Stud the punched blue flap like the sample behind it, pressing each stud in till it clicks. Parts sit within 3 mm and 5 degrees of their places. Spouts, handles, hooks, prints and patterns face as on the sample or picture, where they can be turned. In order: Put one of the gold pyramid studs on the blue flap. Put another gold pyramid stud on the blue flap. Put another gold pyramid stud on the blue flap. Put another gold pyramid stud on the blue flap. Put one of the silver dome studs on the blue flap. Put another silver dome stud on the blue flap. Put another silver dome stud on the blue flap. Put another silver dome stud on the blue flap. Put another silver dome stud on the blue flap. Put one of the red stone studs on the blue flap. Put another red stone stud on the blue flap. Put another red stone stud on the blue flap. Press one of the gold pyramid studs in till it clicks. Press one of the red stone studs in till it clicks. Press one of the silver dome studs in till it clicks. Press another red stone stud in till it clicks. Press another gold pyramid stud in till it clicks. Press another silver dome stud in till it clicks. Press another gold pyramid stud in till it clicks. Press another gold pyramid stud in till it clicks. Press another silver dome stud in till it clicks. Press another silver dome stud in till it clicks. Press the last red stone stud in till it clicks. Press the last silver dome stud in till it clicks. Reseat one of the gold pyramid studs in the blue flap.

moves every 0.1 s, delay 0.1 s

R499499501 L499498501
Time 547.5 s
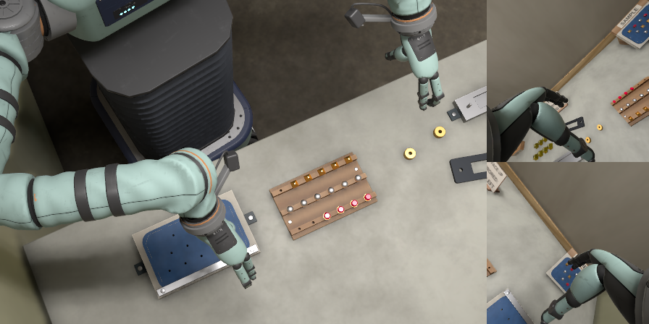C576 R495751276500600500554500416081t513490603i518589604m503590605e407710291 L566741344500600500446500584081t513510603i518411604m503410605e577723430

B499504500
B498514500
B496528500
R504497505 L504500505 B495540500
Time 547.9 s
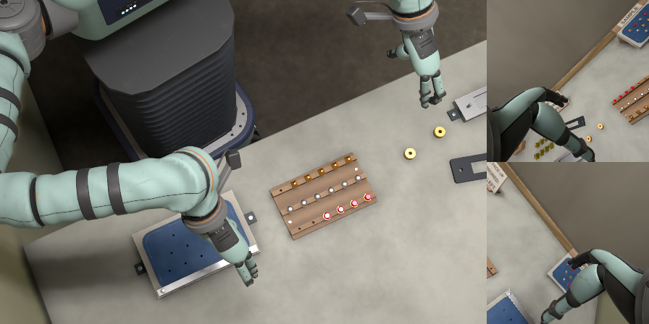C576 R497751278501600501554500416081t513490603i518589604m503590605e409710293 L567741346500600501446500584081t513510603i518411604m503410605e579723432

B493550500
B492556500
B492559501
B492558501
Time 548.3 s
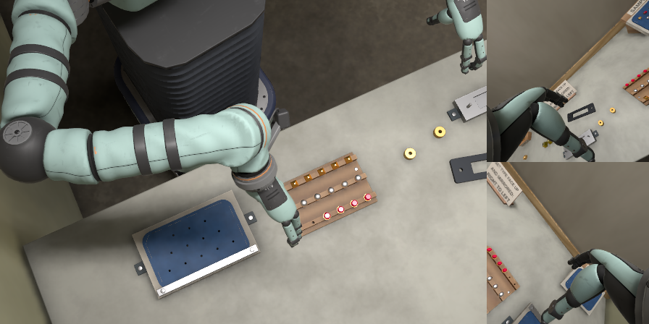C576 R516750294500600500554500416081t513490603i518589604m503590605e425710307 L586742362500600500445500584081t513510603i518411604m503410605e595723446

B492553500
B493546500
B495535500
B497523500
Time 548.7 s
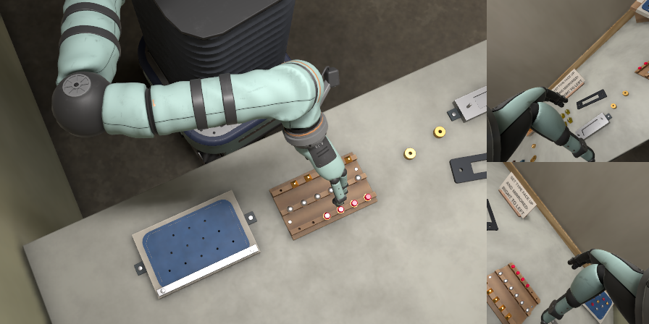C576 R533750309500600500554500416081t513490603i518589604m503590605e442710323 L604742378499600500445500584081t513510603i518411604m503410605e613723461

hold
hold
hold
hold
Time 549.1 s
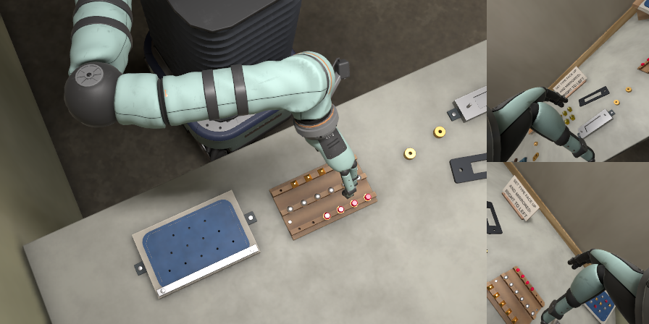C576 R535751311500600500554500416081t513490603i518589604m503590605e446710326 L606741379500600500445500584081t513510603i518411604m503410605e618723464

hold
hold
hold
hold
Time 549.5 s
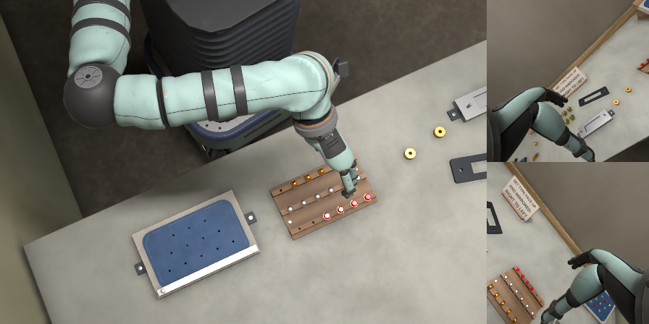C576 R536750311500600500554500416081t513490603i518589604m503590605e447710326 L606742380500600500445500584081t513510603i518411604m503410605e617723465

hold
hold
Ri499500500m500494500
Ri497500500m500472495
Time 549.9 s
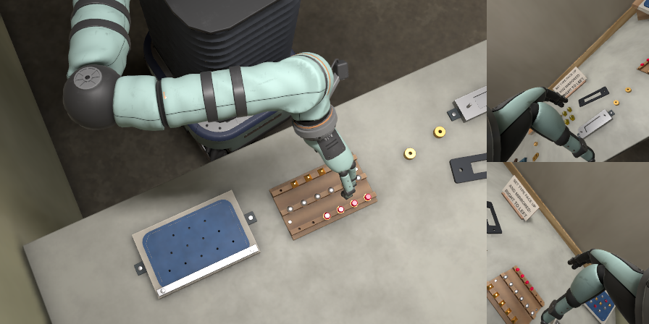C576 R535751311500600500554500416081t513490603i518589604m503589605e447710326 L606741379500600500445500584081t513510603i518411604m503410605e617723465

Ri496500500m501453477
Ri496500500m502457464
Rm503476467
hold
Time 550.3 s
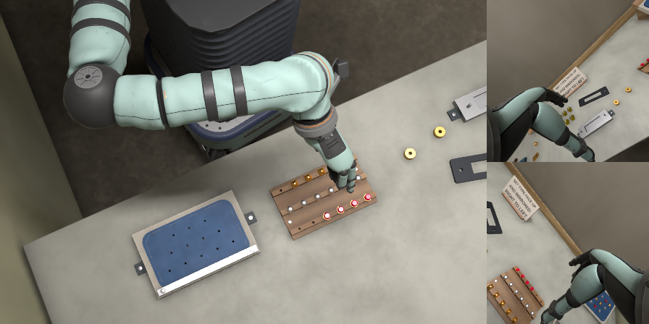C576 R535751311500600500554500416062t513490603i513589604m505540577e447710326 L606741379500600500445500584081t513510603i518411604m503410605e617723465

Rm500498492
Rm500500495
hold
R500500503501500499500
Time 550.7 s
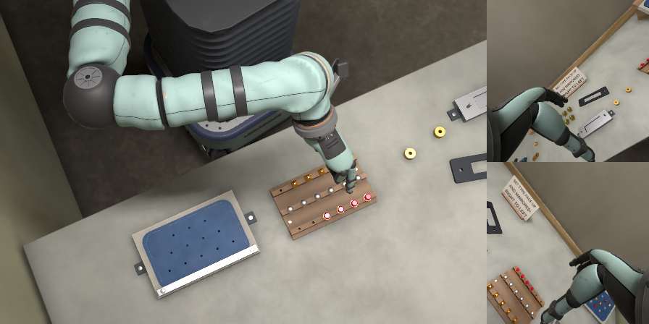C576 R535751311500600500554500416061t513489603i513589604m505537564e447710326 L606741379500600500445500584081t513510603i518411604m503410605e617723465

R504504507504499497500
R509510513509499495500e503511497
R514515519514499492500e505513497
R519518527519499488500e505518496
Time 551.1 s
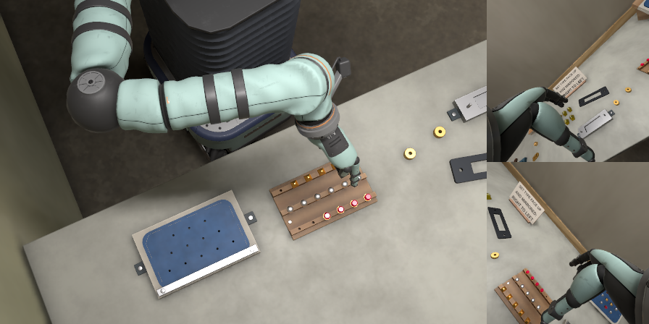C576 R539754315505599510555505417061t513489603i513589604m505537563e448712326 L606742379500600500445500584081t513510603i518411604m503410605e617723465

R523519535525500485500e504525495
R525519542532502483500e503534494
R527512546539505480500e504535496
R528504547546508478500e502541497
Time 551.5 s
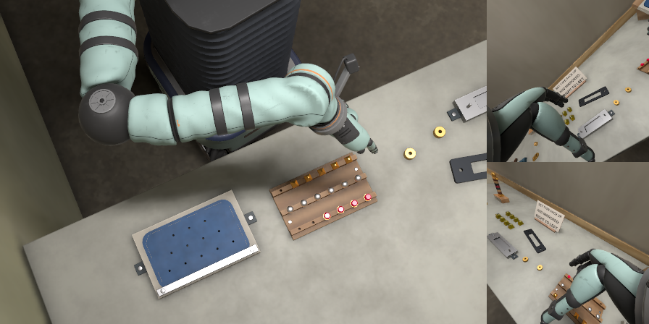C576 R550762333527583549558527423061t513489603i513589604m505537563e449722324 L606742379500600500445500584081t513510603i518411604m503410605e617723465

R527494544553512478500e501547499
R524484534560516478500e499553502
R520474517567520478500e495556507
R514472495574524480500e492559511
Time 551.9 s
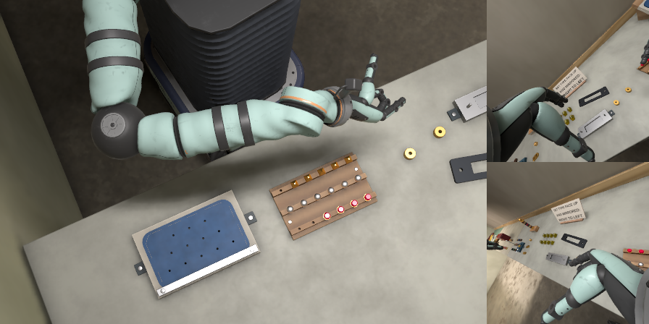C576 R563756351558511581558564450061t513489603i513589604m505537563e450741323 L606741379500600500445500584081t513510603i518411604m503410605e617723465

R505476469581528482500e490561516
R495488444587530484500e488559520
R485503431591529486500
R480518433591525489500
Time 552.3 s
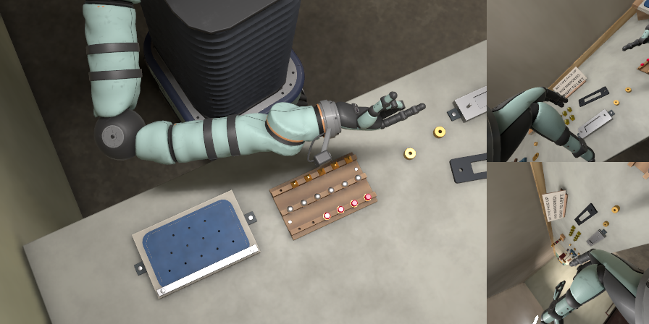C576 R565746331571430505568571517061t513489603i513589604m505537563e445765329 L606741379500600500445500584081t513510603i518411604m503410605e617723465

R480527445587520489500e494519511
R482533458583517488500e498507504
R484533470577517488500e501498499
R486531481571517488500e503490494
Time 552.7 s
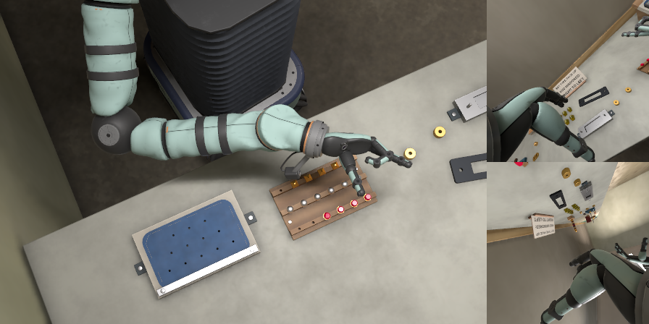C576 R556760306551480416586507551061t513489603i513589604m505537563e442774334 L606741379500600500445500584081t513510603i518411604m503410605e617723465

R487526490564518489500e504483491
R485523496558521490500e504480490
R484520502553523491500e504479490
R482518507548524493500e504479491
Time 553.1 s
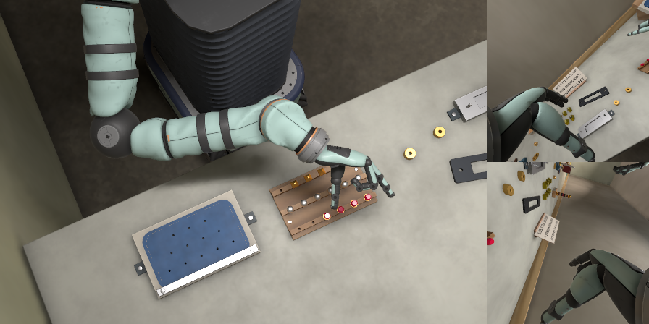C576 R550775302528556422592462506061t513489603i513589604m505537563e442768331 L606741379500600500445500584081t513510603i518411604m503410605e617723465

R480515509543525494500e503480492
R479512510537526496500e503481493
R479509511532526498500e504482494
R479506511527525499500e503483495
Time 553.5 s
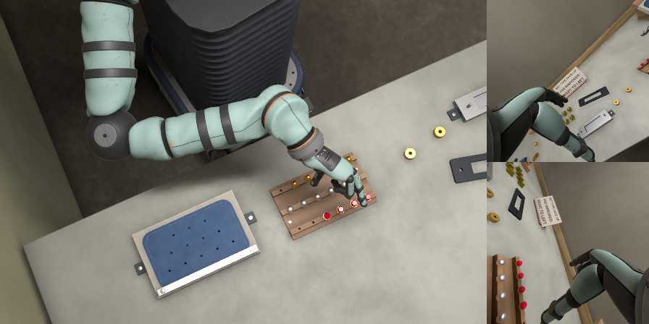C576 R541783307511591461580469449061t513489603i513589604m505537563e443760327 L606741379500600500445500584081t513510603i518411604m503410605e617723465

R480504511522524500500e503485496
R482502510517522500500e503487496
R484500508513519501500e502489497
R486499507511516502500e502490497
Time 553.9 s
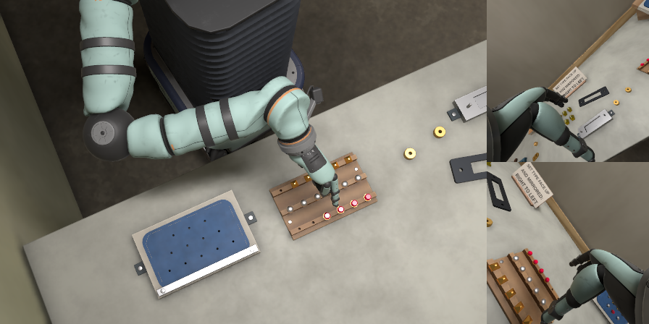C576 R532786312503599488557489418061t513489603i513589604m505537563e443753325 L606742379500600500445500584081t513510603i518411604m503410605e617723465

R488498506508512501500
R490498504505509501500
R493497502503507501500
hold
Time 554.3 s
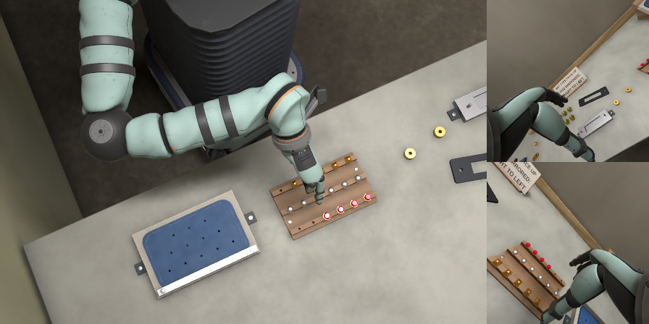C576 R528785314500600499542499409061t513489603i513589604m505537563e443749324 L606741379500600500445500584081t513510603i518411604m503410605e617723465

R498499501501501500500
R499499501
hold
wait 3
R499497502
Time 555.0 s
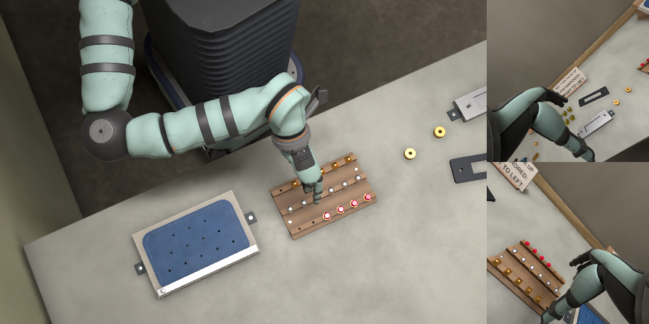C576 R527785314500600500540500408061t513489603i513589604m505537563e444749324 L606741379500600500445500584081t513510603i518411604m503410605e617723465

R498497502
hold
hold
R498504501t500501500i500496501
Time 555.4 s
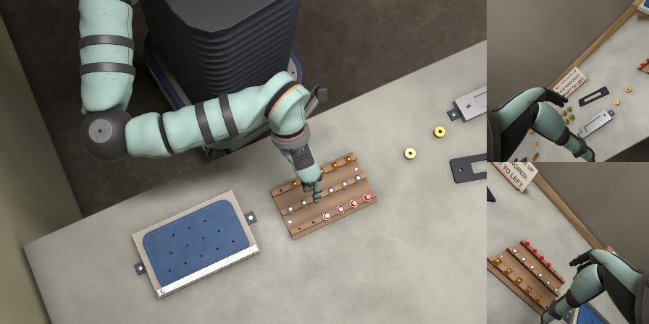C576 R527785314500600500540500408061t513489603i513589604m505537563e444749324 L606741379500600500445500584081t513510603i518411604m503410605e617723465

R497511501t500506501i500489501
R496519502t500512501i500485501
R495525503t500515501i500487500
R494528503t500513500i500487500
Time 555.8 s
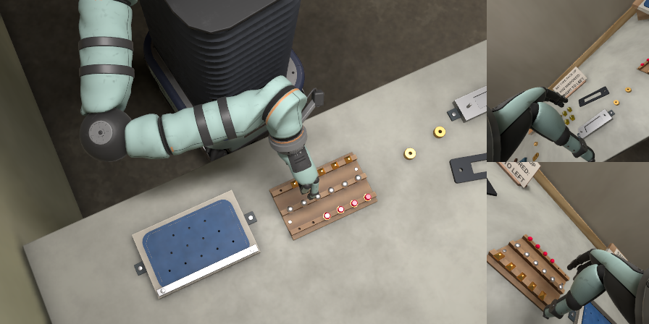C576 R526792315500600500540500408046t513498604i513576605m505537563e442752325 L606741379500600500445500584081t513510603i518411604m503410605e617723465

R494527502t500512500i500487500
R495520502t500513500i500488500
R497512502t500512500i500490500
R498506502t500509500i500495500
